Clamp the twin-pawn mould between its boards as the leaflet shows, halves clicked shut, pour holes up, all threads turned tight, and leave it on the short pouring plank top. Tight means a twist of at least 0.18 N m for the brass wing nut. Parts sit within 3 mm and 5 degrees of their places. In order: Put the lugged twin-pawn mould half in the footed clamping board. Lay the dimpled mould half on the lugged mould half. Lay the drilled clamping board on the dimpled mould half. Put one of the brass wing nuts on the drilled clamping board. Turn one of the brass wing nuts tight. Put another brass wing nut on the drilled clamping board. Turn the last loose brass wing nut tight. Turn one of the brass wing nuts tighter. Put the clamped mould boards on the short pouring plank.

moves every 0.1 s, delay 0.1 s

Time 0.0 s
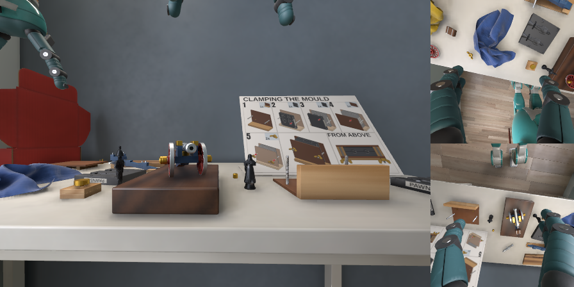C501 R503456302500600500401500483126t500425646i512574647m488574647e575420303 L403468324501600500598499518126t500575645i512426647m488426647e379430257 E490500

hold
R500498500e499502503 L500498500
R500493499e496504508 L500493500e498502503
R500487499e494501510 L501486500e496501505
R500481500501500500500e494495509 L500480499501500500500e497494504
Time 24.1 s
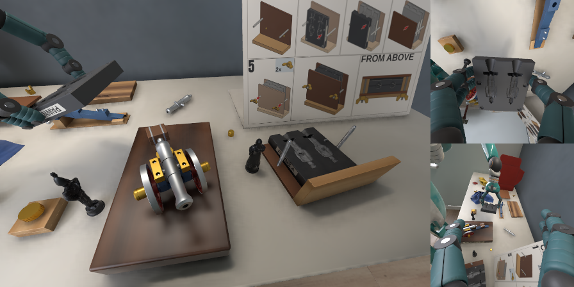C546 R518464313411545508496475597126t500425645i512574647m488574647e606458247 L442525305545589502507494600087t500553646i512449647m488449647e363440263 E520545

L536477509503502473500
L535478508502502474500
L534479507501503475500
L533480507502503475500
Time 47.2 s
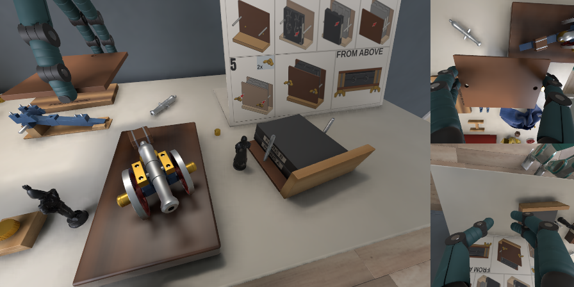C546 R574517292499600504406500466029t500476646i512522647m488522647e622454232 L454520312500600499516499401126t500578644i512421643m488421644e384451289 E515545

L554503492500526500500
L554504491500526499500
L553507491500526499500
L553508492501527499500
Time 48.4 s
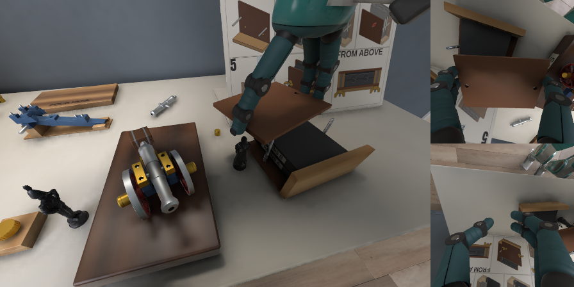C546 R574517292499600504406500466029t500476646i512522647m488522647e622454231 L524531301499600498415498447126t500578644i512421643m488421644e451463307 E515545

L525506496500512499500
L513503498500507499500
hold
hold
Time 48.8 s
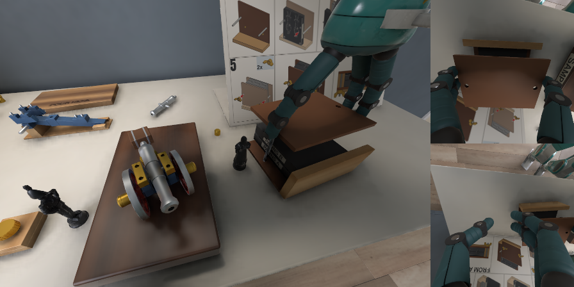C546 R574517292499600504406500466029t500476646i512522647m488522647e622454231 L535533299499600498406499465126t500578644i512421643m488421644e462466304 E515545

hold
hold
L500503498502499501500
L500506496503498501500
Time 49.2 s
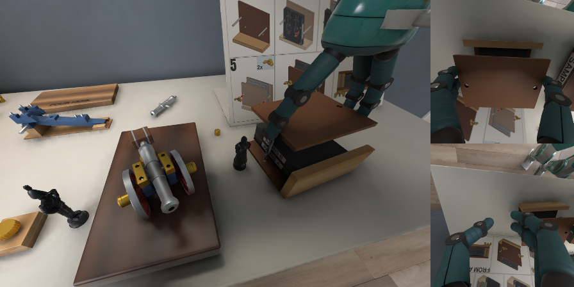C546 R574517292499600504406500466029t500476646i512522647m488522647e622454231 L535533299500600499406499465126t500578644i512421643m488421644e462466304 E515545

L500507497502499501500
L500506498
hold
L500501500
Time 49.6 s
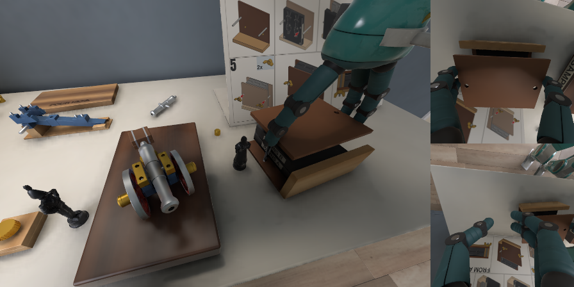C546 R574517292499600504406500466029t500476646i512522647m488522647e622454231 L535536298498600501407499464126t500578644i512421643m488421644e463466303 E515545

hold
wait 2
L499502501
L499504501
L500505500
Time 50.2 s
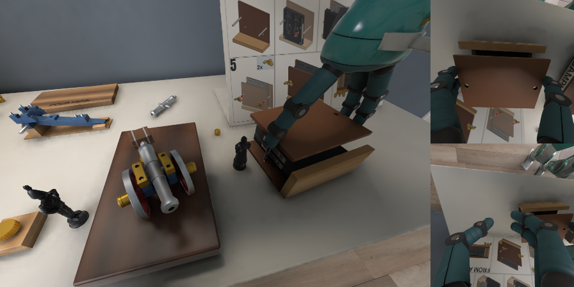C546 R574517292499600504406500466029t500476646i512522647m488522647e622454231 L535537298498600501407499464126t500578644i512421643m488421644e463467303 E515545

L500505500
L500505500
L500505500
L500505500
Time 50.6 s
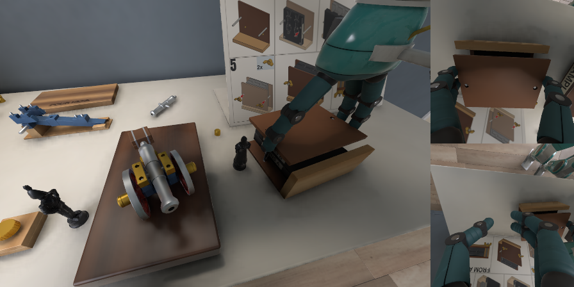C546 R574517292499600504406500466029t500476646i512522647m488522647e622454231 L535539298498600501407499464126t500578644i512421643m488421644e463468303 E515545

L499505500
L500505500
L500505500
L500505500
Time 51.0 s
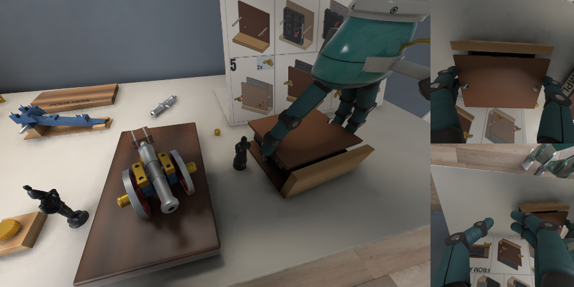C546 R574517292499600504406500466029t500476646i512522647m488522647e622454231 L535541298498600501407499464126t500578644i512421643m488421644e463469303 E515545

L500504500
L500505500
L500505500t500485505i500513505m500511504
hold
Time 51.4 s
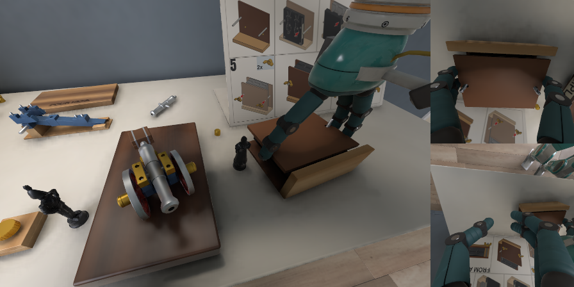C546 R574517292499600504406500466029t500476646i512522647m488522647e622454231 L535544298498600501407499464126t500578644i512421643m488421644e463471303 E515545

hold
Lt500488504i500510504m500508503
R500500500 L500501499t500496501i500503501m500503501
Lt500501500i500499500m500499500
Lt500502499i500498499m500498499
L500500500t500503498i500497498m500497498
Lt500504498i500496497m500496497
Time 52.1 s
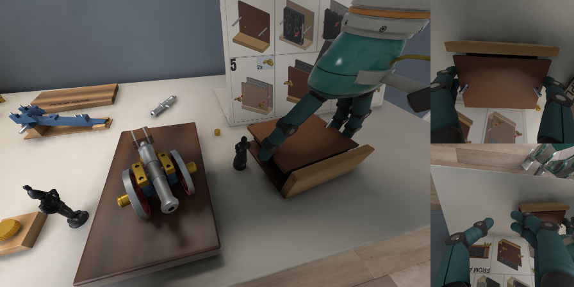C546 R574517291499600504406500466029t500476646i512522647m488522647e622454231 L535544298498600501407499464126t500580643i512419643m488419643e463471303 E515545

Lt500507495i500494495m500494496
Lt500506496i500496497m500496497
Li500498499
L501500500
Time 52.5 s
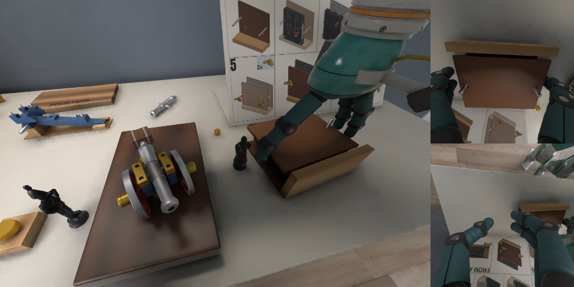C546 R574517291499600504406500466029t500476646i512522647m488522647e622454231 L535544298498600501407499464126t500586638i512414639m488414639e463471303 E515545

L505500501
L510500502
L514500503501500500500
L516500504
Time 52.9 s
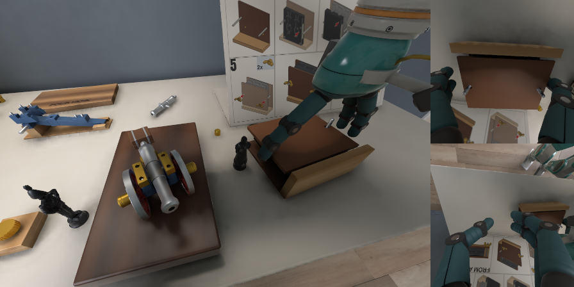C546 R574517291499600504406500466029t500476646i512522647m488522647e622454231 L537544299498600501407499464126t500588637i512414639m488414639e466471302 E515545

L518499505
L518499504t500496502
L516500503t500495503
L512501503t500494504
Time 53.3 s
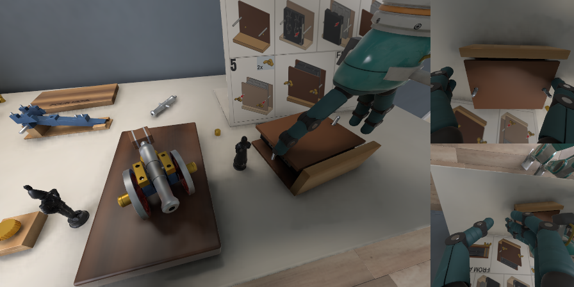C546 R574517291499600504406500466029t500476646i512522647m488522647e622454231 L544544300498600502407499464126t500591635i512414639m488414639e473471299 E515545

L504502501t500494504
L498502500t500494504
L497502500t500493504
L498502500t500494504
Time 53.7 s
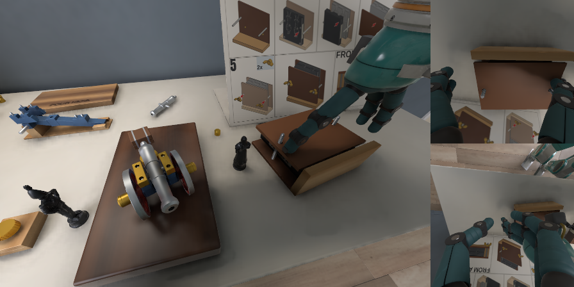C546 R574517291499600504406500466029t500476646i512522647m488522647e622454231 L547543301497600501407498464126t500589637i512414639m488414639e475471297 E515545

Lt500494504
hold
hold
hold
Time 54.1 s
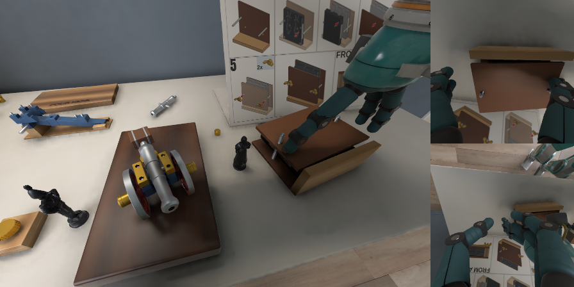C546 R574517291499600504406500466029t500476646i512522647m488522647e622454231 L546543301497600501407498464126t500588638i512414639m488414639e475471298 E515545

hold
R510500498 L500496500t500488507i500509505m500507505
R520500495 L500487500t500485507i500512507m500511507
R531499492 L499476500t500486506i500512507m500511507
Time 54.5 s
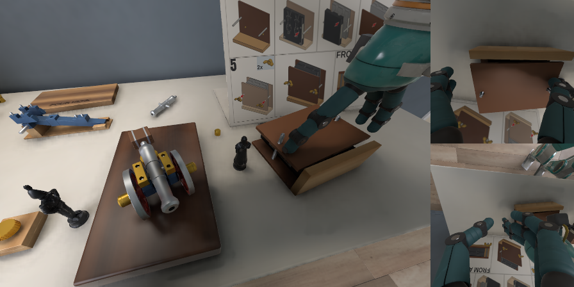C546 R576517291499600504406500466029t500476646i512522647m488522647e622454230 L546542301497600501407498464126t500586639i512415640m488414639e475471298 E515545

R539499490 L499466500501500499500t500491502i500510504m500512504
R540500489 L499458500504500498500t500497501i500510502m500512502
R537500490 L499453499509500497500t500499500i500512500m500511501
R529500492 L499454498515500495500t500499500i500512500m500513500
